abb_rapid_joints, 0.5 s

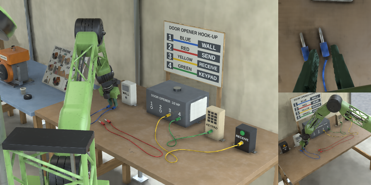R joints -3 51 90 -25 21 46, 1031 21 822, 35 -13 -93, -34 -94 0, 24. Torso joints 593. Base. Camera -1322 -487 1880, 92 14 -38, 14 -99 -2
MoveAbsJ [-3.4,50.7,90.4,-25.4,20.7,46.0], vmax, fine, tool0;
g_MoveTo 24.5;
Set_torso [593.4];
Set_base [0.0,0.0,0.0];

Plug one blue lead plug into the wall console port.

MoveAbsJ [-3.3,52.2,90.0,-26.9,19.4,47.4], vmax, fine, tool0;
Set_base [0.1,0.1,0.0];
